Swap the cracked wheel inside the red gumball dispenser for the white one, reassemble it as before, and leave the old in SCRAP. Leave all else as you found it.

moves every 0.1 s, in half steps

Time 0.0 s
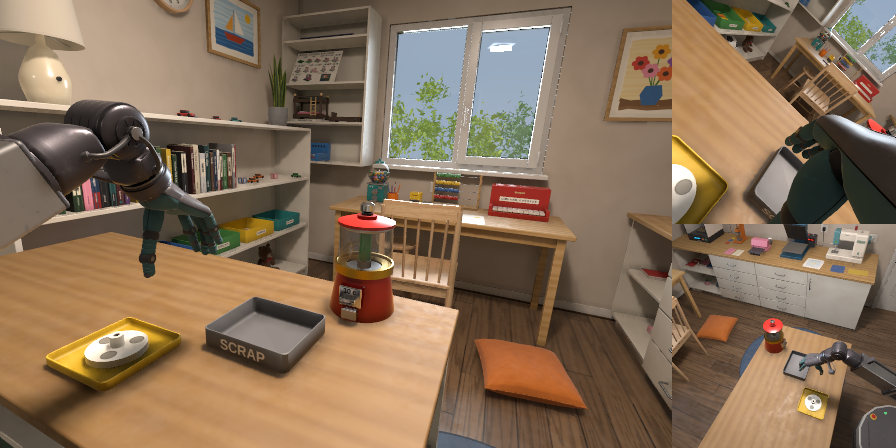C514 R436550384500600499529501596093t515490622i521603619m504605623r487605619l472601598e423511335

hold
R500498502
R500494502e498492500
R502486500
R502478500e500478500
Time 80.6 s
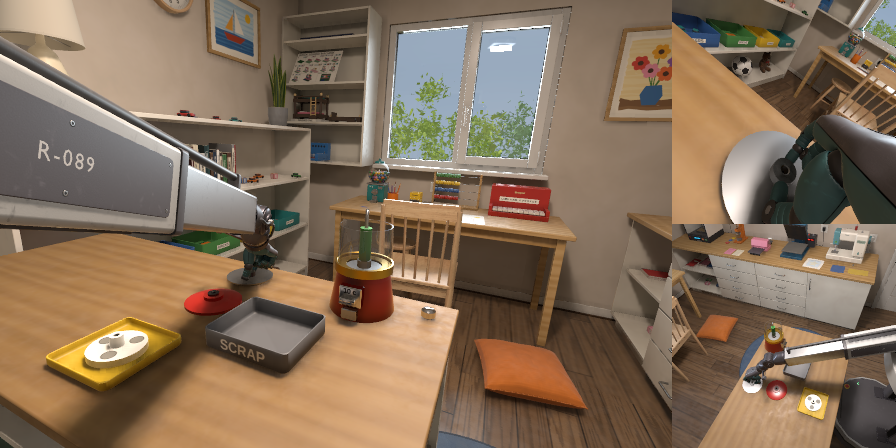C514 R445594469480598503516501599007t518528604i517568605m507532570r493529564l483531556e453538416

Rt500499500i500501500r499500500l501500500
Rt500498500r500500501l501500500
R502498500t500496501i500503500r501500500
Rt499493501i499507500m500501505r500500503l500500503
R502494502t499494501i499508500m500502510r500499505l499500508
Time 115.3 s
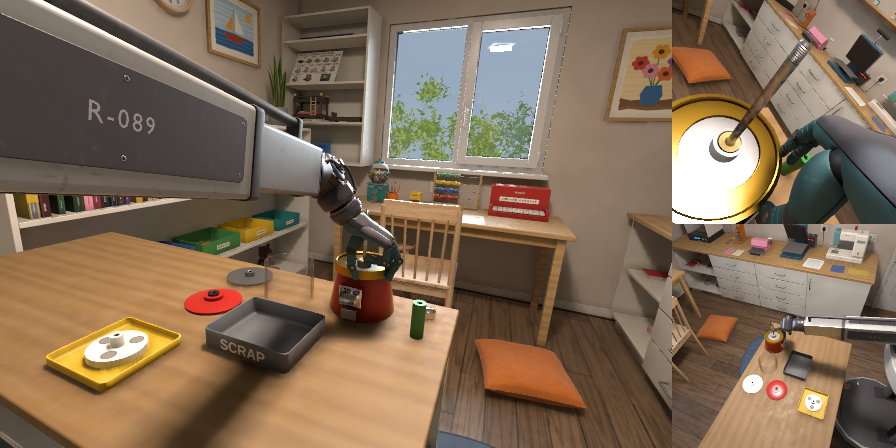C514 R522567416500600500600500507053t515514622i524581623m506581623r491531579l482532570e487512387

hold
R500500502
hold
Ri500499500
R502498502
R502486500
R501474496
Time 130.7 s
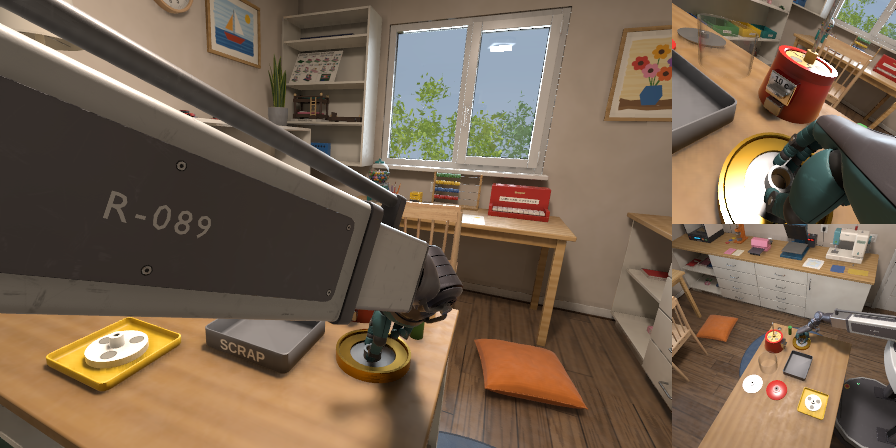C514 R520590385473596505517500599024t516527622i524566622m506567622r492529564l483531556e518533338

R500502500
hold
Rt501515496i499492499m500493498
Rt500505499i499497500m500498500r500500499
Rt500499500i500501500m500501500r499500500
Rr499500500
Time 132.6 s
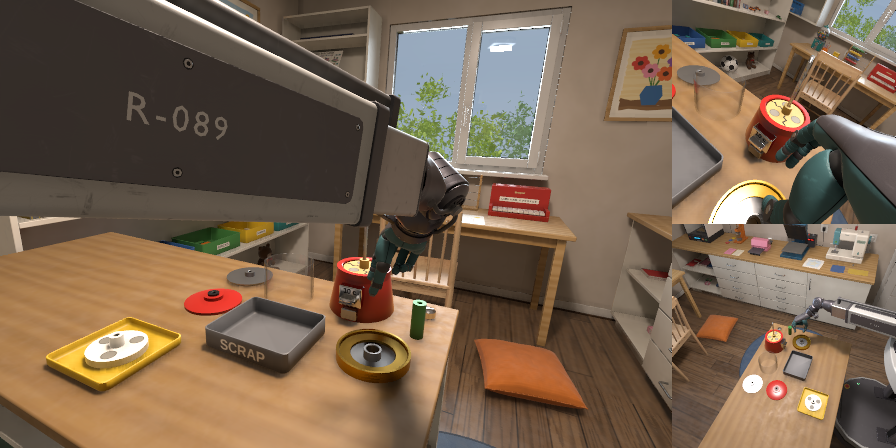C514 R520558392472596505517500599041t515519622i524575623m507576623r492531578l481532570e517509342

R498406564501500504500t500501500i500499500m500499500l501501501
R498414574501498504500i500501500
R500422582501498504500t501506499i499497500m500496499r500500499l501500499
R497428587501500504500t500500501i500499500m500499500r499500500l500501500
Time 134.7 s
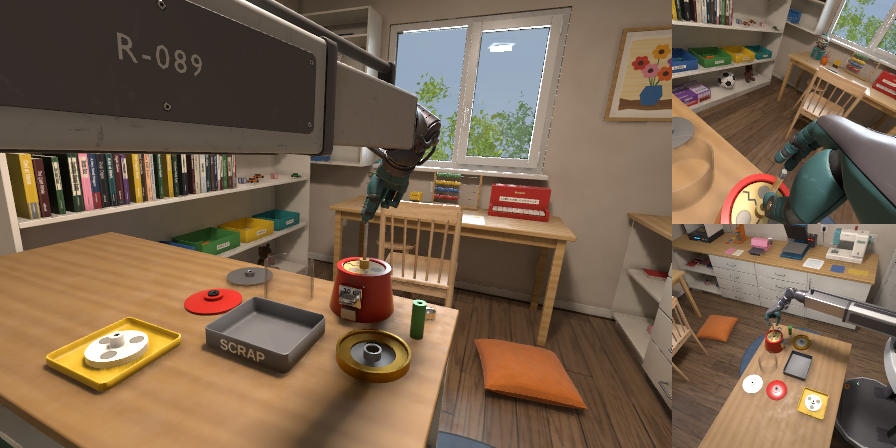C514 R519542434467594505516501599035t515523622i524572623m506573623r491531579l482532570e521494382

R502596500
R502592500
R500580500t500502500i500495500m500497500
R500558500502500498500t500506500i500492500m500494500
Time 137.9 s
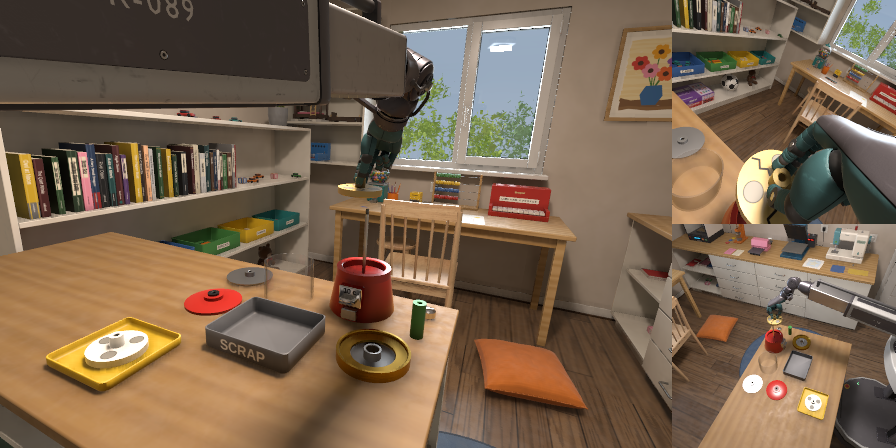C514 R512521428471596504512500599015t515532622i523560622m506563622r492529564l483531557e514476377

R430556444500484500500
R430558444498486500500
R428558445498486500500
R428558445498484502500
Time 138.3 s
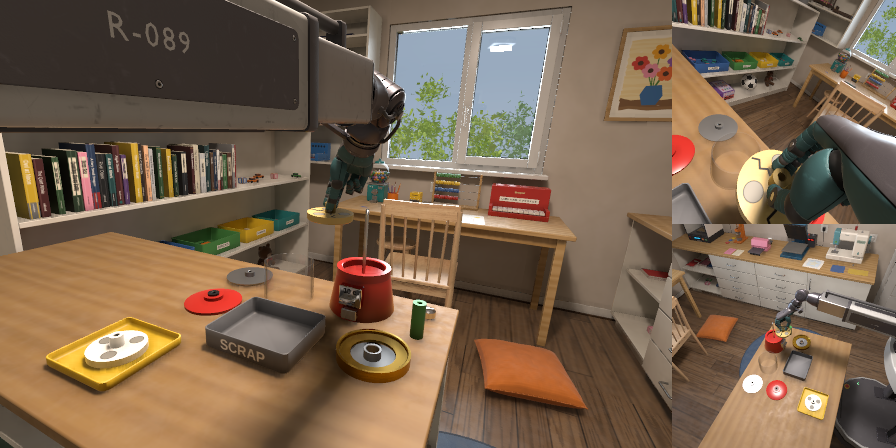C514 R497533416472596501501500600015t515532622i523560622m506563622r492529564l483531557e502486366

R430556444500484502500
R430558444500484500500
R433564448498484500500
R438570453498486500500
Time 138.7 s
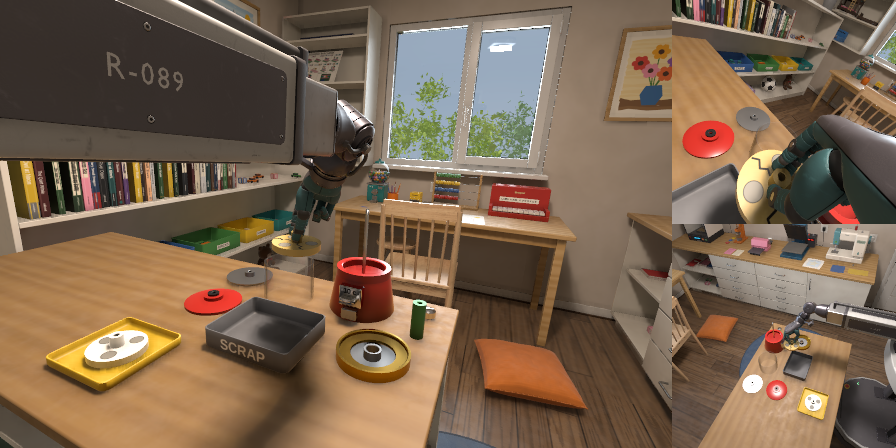C514 R482546404471596497490500599015t515532622i523560622m506563622r492529564l483531557e492496356

R448580461500488500500
R458588467500490500500
R472592478
R483586488498496500500
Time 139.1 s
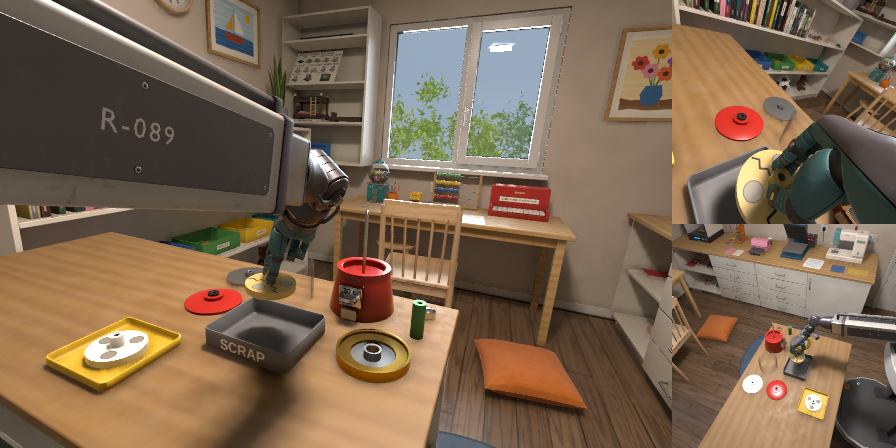C514 R472564397472596496483500599015t515532622i523560622m506563622r492529564l483531557e485511350

R492568494
R498544498
R502522500
hold
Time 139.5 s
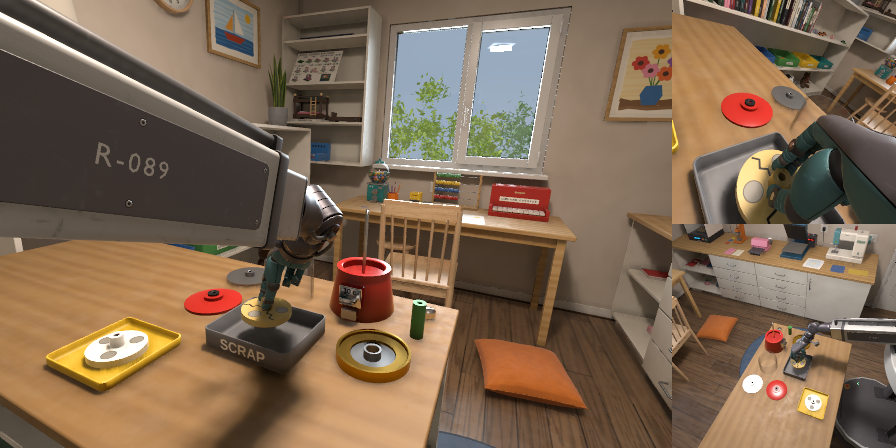C514 R471574396472596495482500598015t515532622i523560622m506563622r492529564l483531557e484520350

hold
hold
R500516502
R500532502
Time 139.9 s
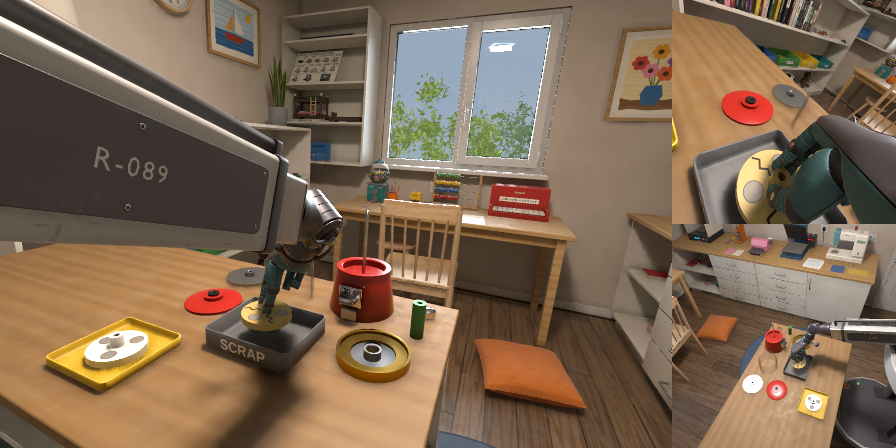C514 R471576396472596495482500598015t515532622i523560622m506563622r492529564l483531557e484521350

R502544502
R502548502500500502500
R502538502
R502526500t501508498i500496499
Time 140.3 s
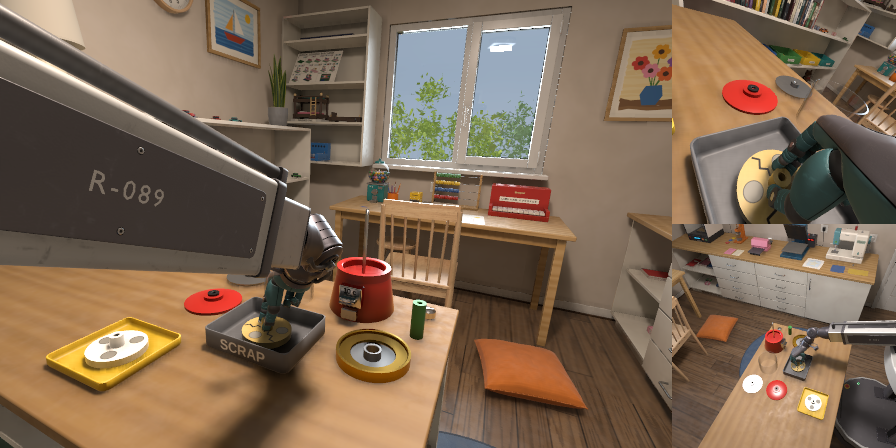C514 R471585396471595495482500598015t515532622i523560622m506563622r492529564l483531557e485529351

R500512500t500503500i500499500m500499500r500500499
Rt500499500i500501500m500501500r500499500l500500499
R500498502r499500500l499500500
Rt500499499i499501500m500501500r500501500l500500501
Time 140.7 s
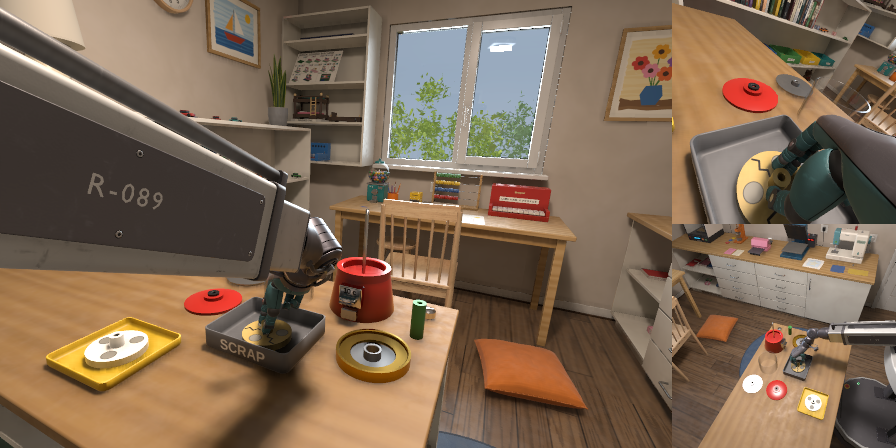C514 R471586396471596495482500598018t515530622i524562623m506564622r492528565l482531556e485530351

Rm500501500r500501500l500500501
Rt500497500i500503500m500503500l501500500
Rt500494500i500509500m500507500r500500503l500500502
R502496500t500493500i500510500m500508500r499501507l500500507
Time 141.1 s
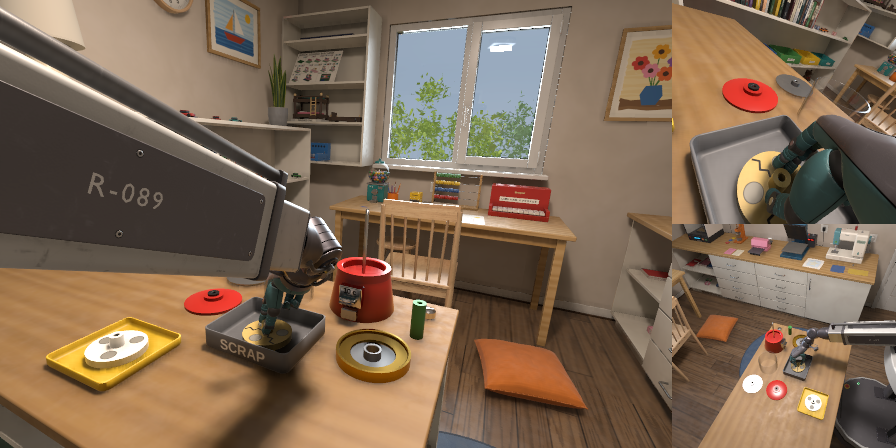C514 R471586396471596495482500598024t515527622i523565623m506567622r492529565l483531557e485530351

R502482500t500495500i500507499l500500510
R500466500500498500500i500503499r499500503l500500506
R496442499500496500500r500501503l500500505
R487428497500494500500r500501503l500500504
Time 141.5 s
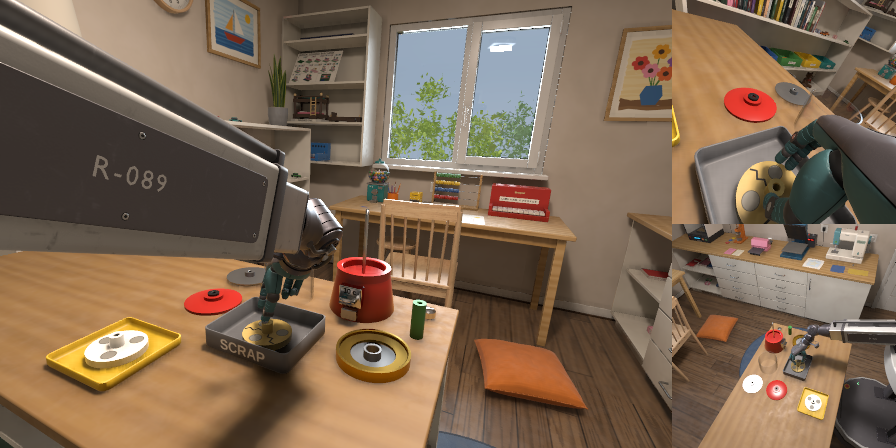C514 R470577395471596494480500598035t515522622i523572623m506573622r492530574l482531566e484524350

R463434492500486500500r500501503l500500504
R440454487498476502500r500501503l500501502
R422482483498468502500l500501502
R412506481498464502500l500501502
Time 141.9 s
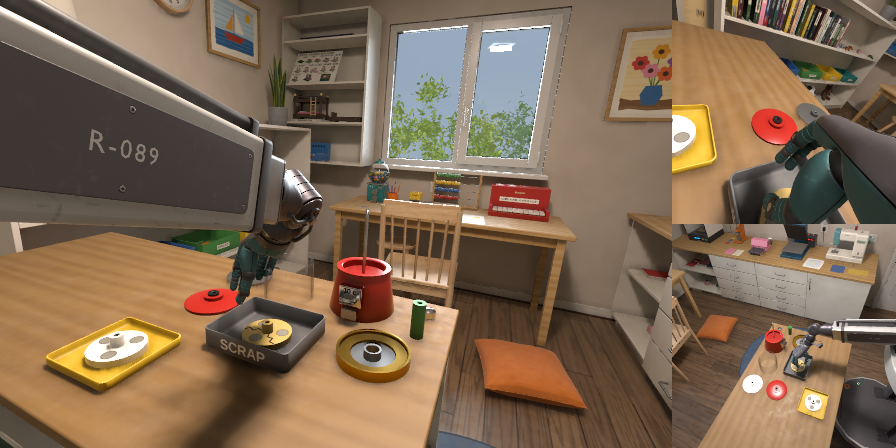C514 R457569392472595489463500593035t515522622i523572623m506573622r492532577l482532569e478515351

R405520481498462502500r500500501l500501502
R405522481498460502500
R407522480498462502500
R405524479499462504500
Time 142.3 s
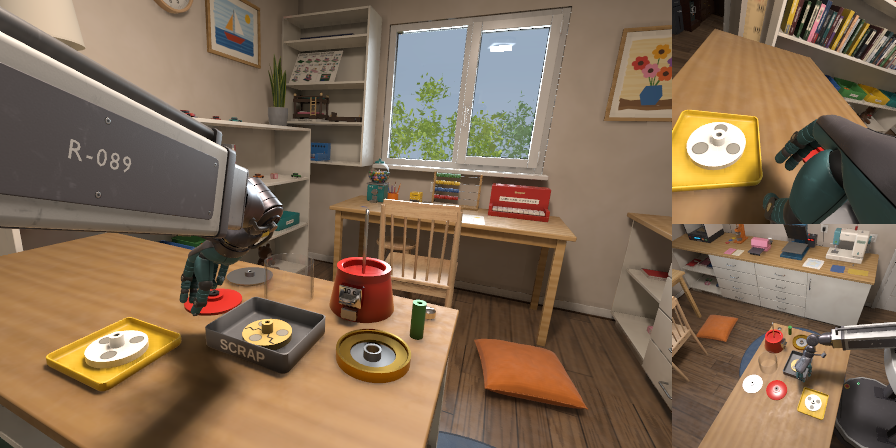C514 R437573387476595481438501579035t515522622i523572623m506573622r492532578l482532570e465518354

R405524479497462505500
R407522480497462503500
R407522480498462502500
R414522481499464504500
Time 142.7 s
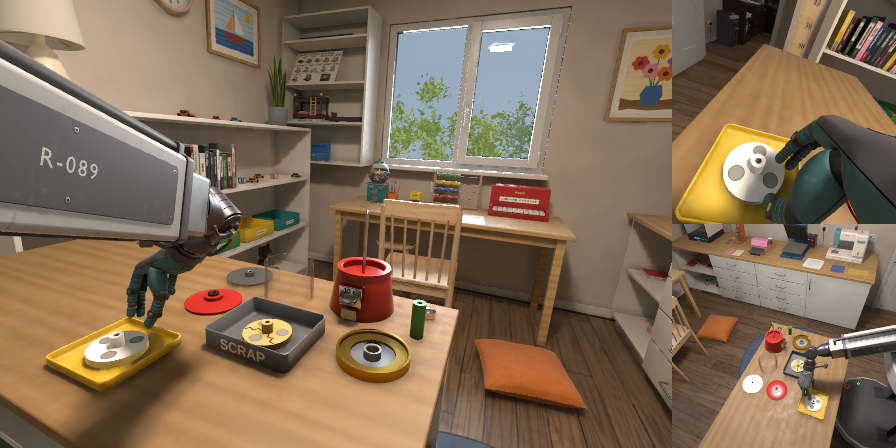C514 R417578383481595473419501559035t515522622i523572623m506573622r492532578l482532570e451523358

R431518485499472504500
R453512490498482502500
R478506495500490502500
hold
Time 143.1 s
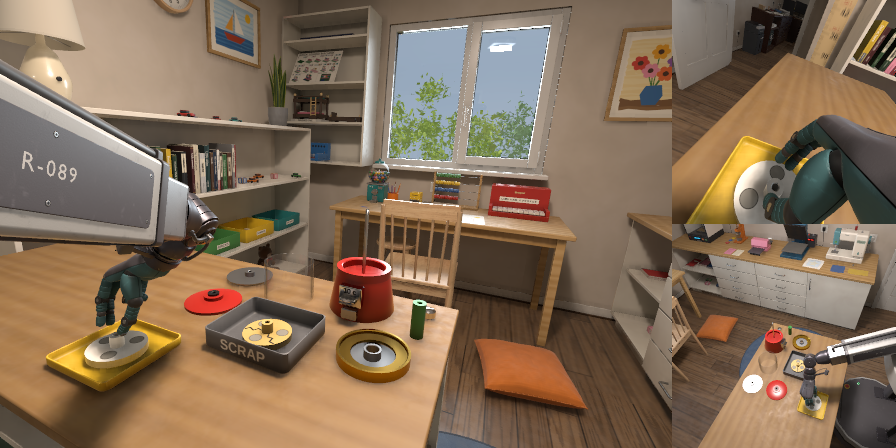C514 R408580380484594471413500549035t515522622i523572623m506573622r492532578l482532570e443525361

R502500502
hold
R502502502
R504512501498502500500
R504522499t500501500
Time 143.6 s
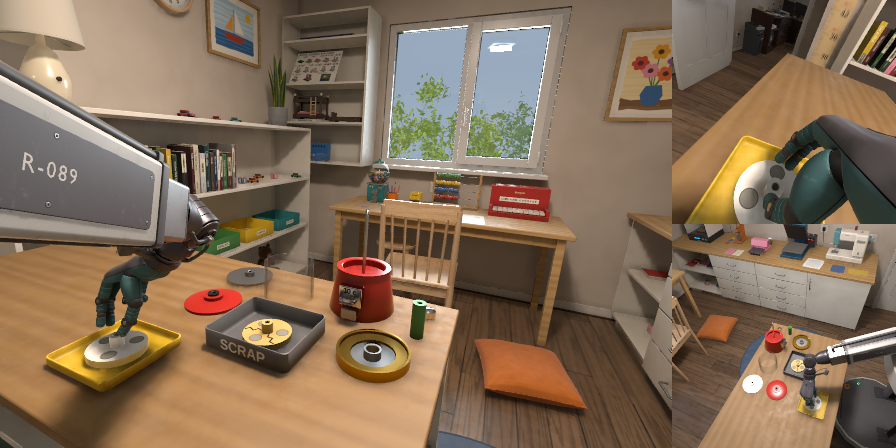C514 R408581380483594471413500549035t515522622i523572623m506573622r492532578l482532570e443526361

R504526499t500505500i501497500m500496500
R504524501t500508500i501493500m500492500
R502514502t500510500i500490500m500490500
R502506502t500502500i499500500m499500500r500500499
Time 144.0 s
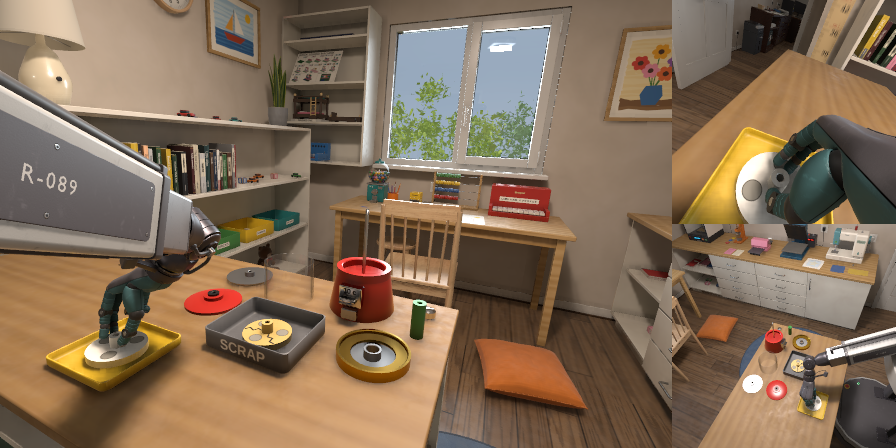C514 R409586380483594470413500549025t515528622i524568623m506567622r492532578l482532570e443530361

Rt501507498i499498499m500498499r500499497l501500498
Rt501512496i499495499m500495498r500499496l502499496
Rr500499496
Rr500499496l502499496
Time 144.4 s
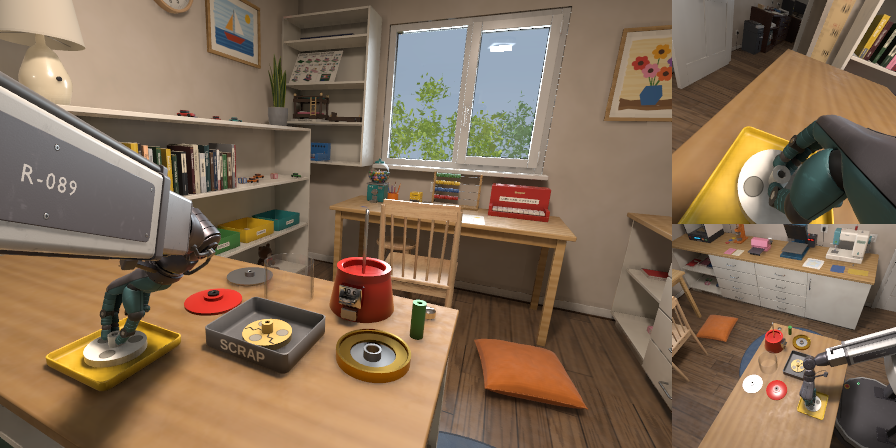C514 R409586380483594471413500549015t515534621i523563623m506565622r492531575l483531567e443530361

Rm500494498r500499496l501499496
Rr500499496l501499496
Rr500499496l501499496
Rm499495499r500499496l501500496
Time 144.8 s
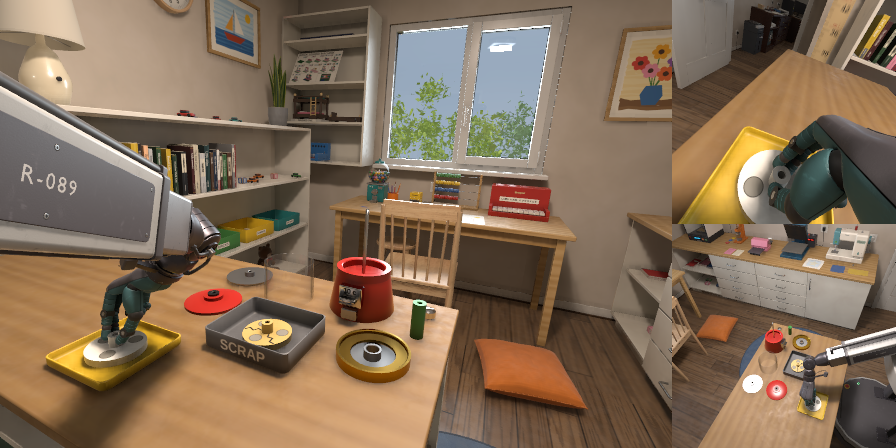C514 R409586380483594471413500549015t515534621i523564623m507564622r492529571l483530562e443530361

Rt501509497r500499496
Rr500499496
R502496500r500500496l500501498
R502484500500500498500
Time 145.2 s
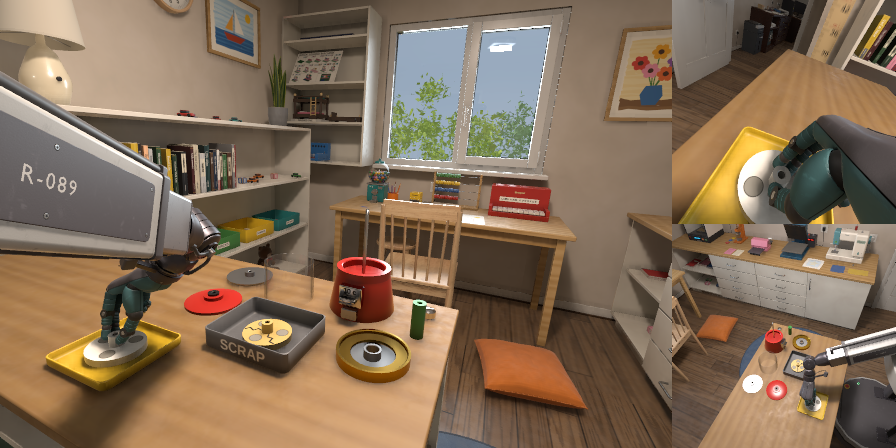C514 R409586380483594471413500549015t515534621i523564623m506564622r492528567l484530558e443530361

R502466502502500498500
R509440504503502497500t501510497i500495499m500494498r500500497
R518420508506506499500
R543420519504512499500
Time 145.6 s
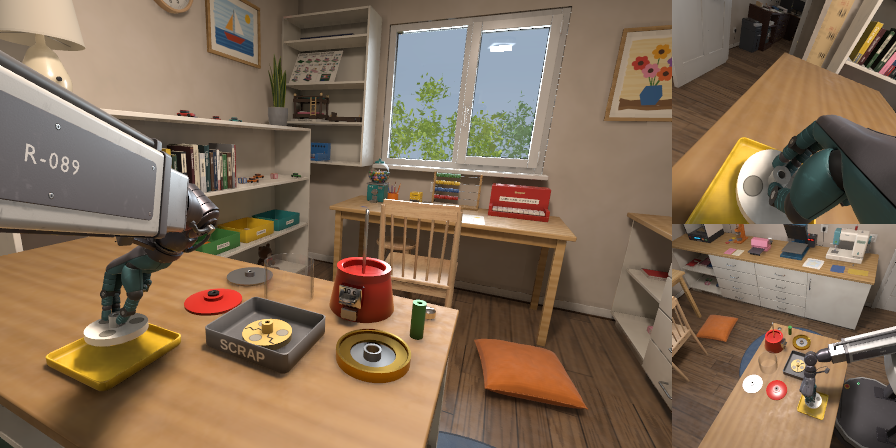C514 R410577381485595473414501550015t515534621i524564623m506564623r492529565l483531557e444520360

R566428530502520500500
R583442541500526500500
R590452543500528500500
R592458545500528500500
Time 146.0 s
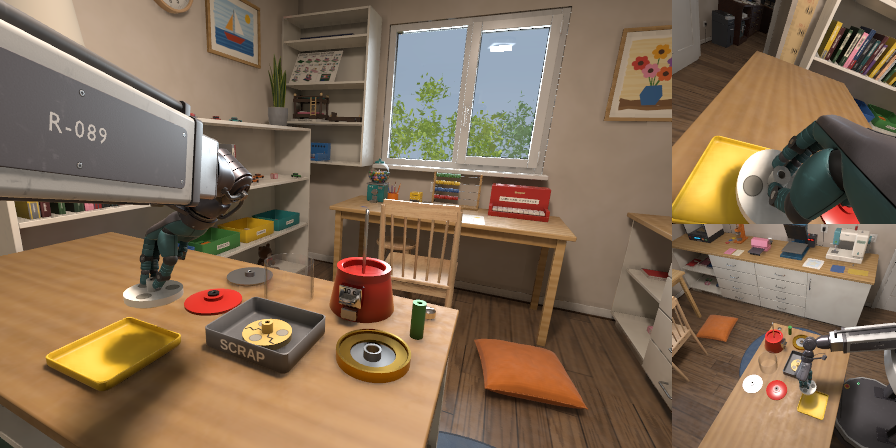C514 R426562389480595477424500565015t515534621i524563623m506564623r492529564l483531557e456509361

R594458544500528500500
R594458544500530500500
R594460544500530498500
R594460544500530498500
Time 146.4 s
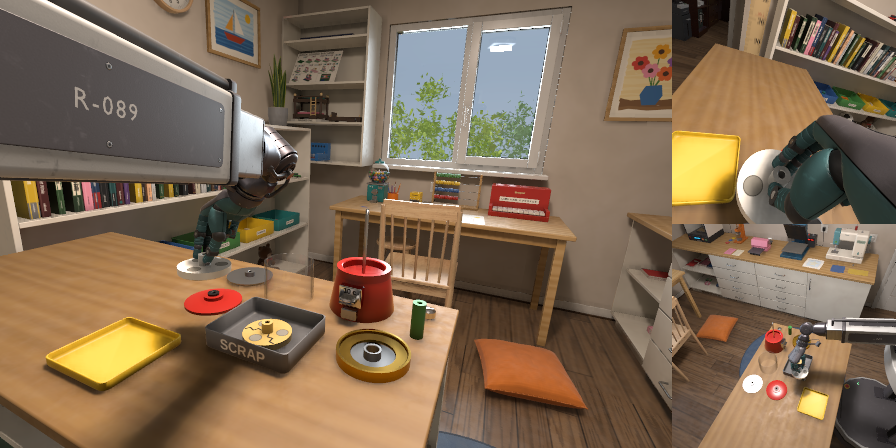C514 R445553398476595482439500580015t515534621i524563623m506564623r492529564l483531557e471502363

R594458544500528500500
R592456545502528500500
R592458545502530500500
R592460545500530500500
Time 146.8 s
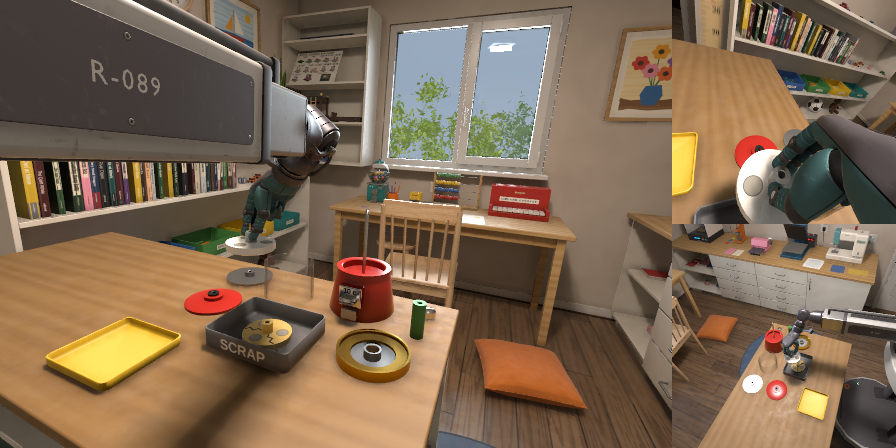C514 R464544407473595487457500590015t515534621i524563623m506564623r492529564l483531557e484495367

R594458544500530498500
R592458545500528498500
R590458545500528500500
R590460545500530500500
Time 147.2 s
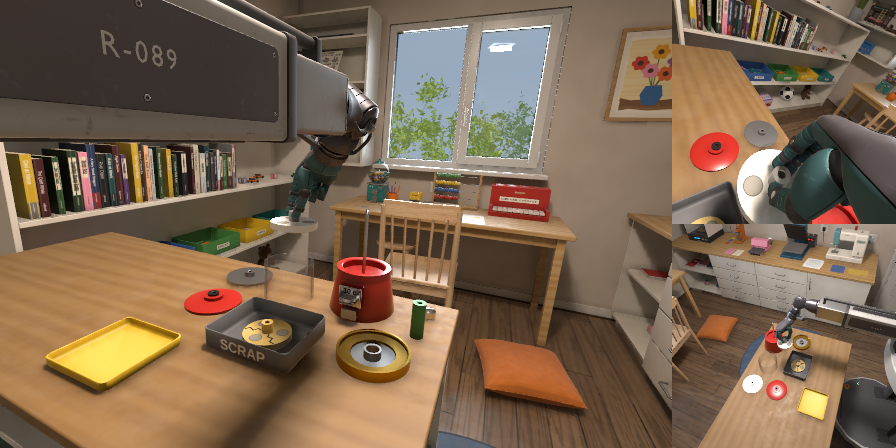C514 R484535417471595493477501597015t515534621i524563623m506564623r492529564l483531557e497488372

R592458545502530500500
R592456543502530500500
R592458543500528498500
R588460544500528498500
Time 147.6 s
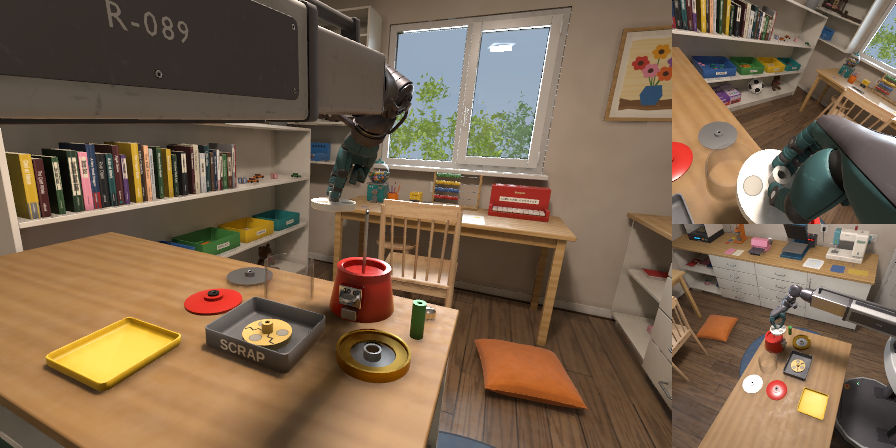C514 R503526426470595499499500600015t515534621i524563623m506564623r492529564l483531557e510480377

R583464541500528500500
R567482532502522500500
R548506524502516500500
R528524514
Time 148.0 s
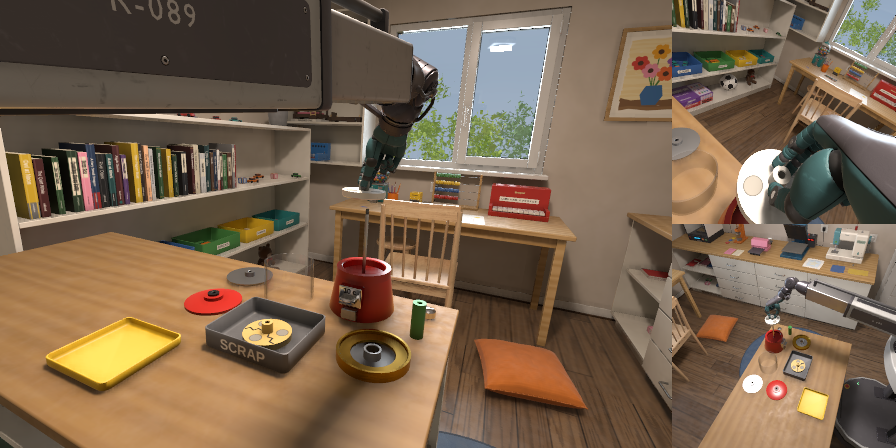C514 R517522433470595504515500599015t515534621i524563623m506564623r492529564l483531557e519477382

R512528508500504498500
R502518502
R500506500i498494499
hold
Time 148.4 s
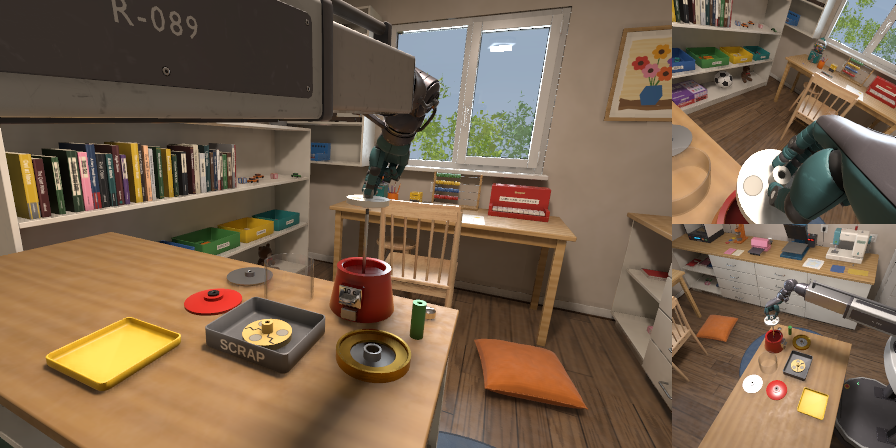C514 R519526434471596505517500599015t515534621i524563623m506564623r492529564l483531557e519480382

hold
R500502500
R502502498
R501504496
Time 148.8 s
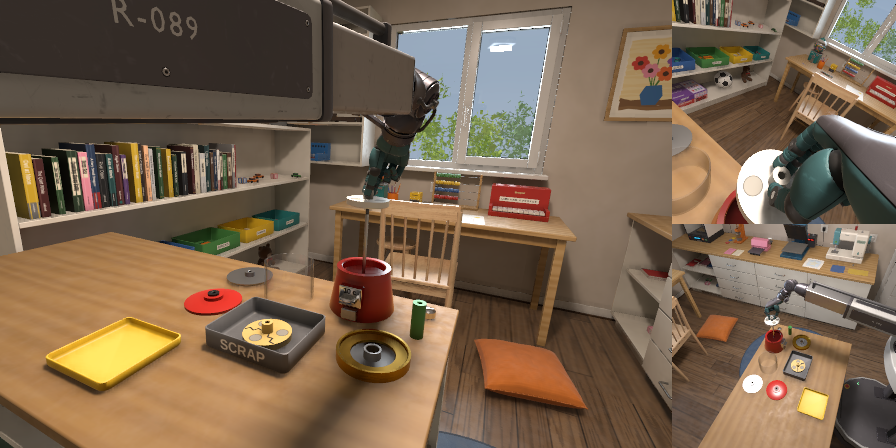C514 R519526434471596505517500599015t515533621i523563623m506564622r492529564l483531557e519480382

R502508498
R502510500
R502510500
R500510500
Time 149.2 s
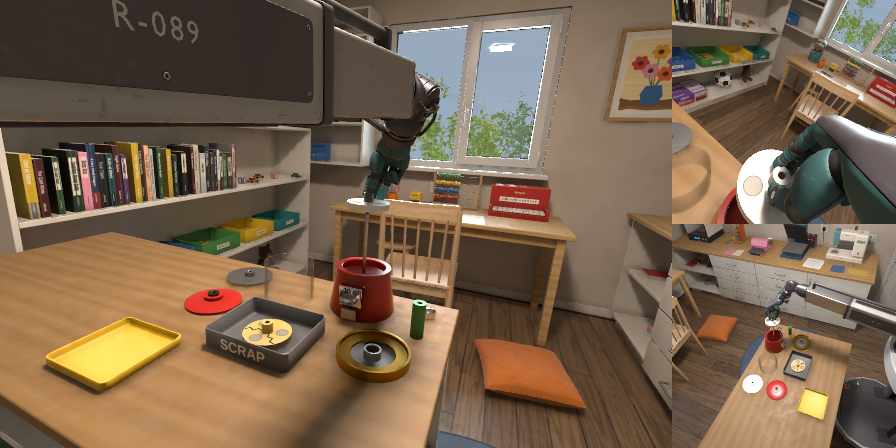C514 R519528433471596505517500599015t515533621i523563623m506564622r492529564l483531557e520482382

R500510502
R500508502
R500508500
R500508500
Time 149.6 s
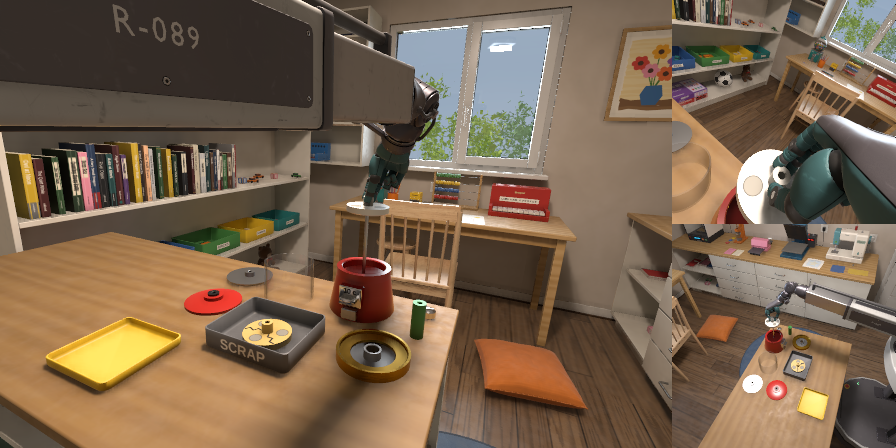C514 R519530433471596505517500599015t515533621i523563623m506564622r492529564l483531557e519483382

hold
hold
hold
R502516500
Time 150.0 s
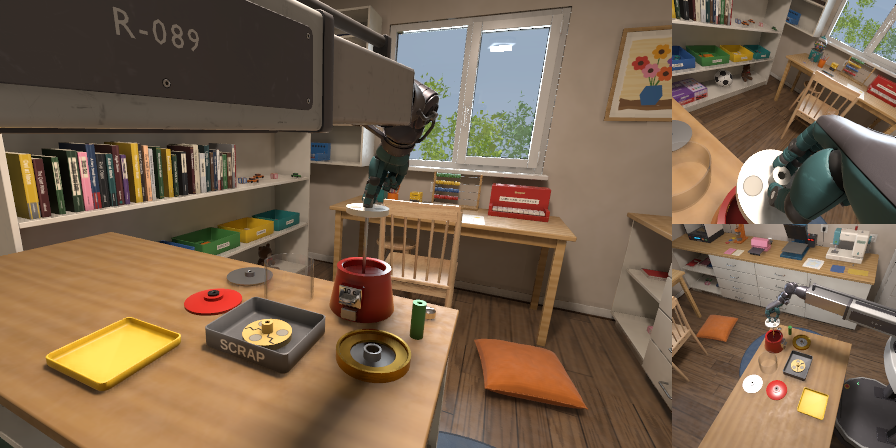C514 R519531433471596505517500599015t515533621i523563623m506564622r492529564l483531557e519484382

R502538500
R502566502
R500588502
R500604502t501508498i500496499m501495498
